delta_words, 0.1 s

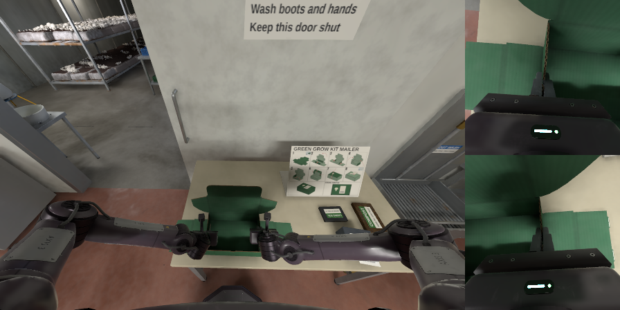R 128 761 269, 1 83 56, 100 0 -2, 2. L -117 792 263, 2 87 49, 100 -1 -2, 3. Base. Head 0 45. Camera 818, 0 71 71, 100 0 0

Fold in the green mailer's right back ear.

R down 1 away 1 tipaway 0 open 12 L right 1 down 5 near 2 tipaway 0 close 3 B500500500 E500500
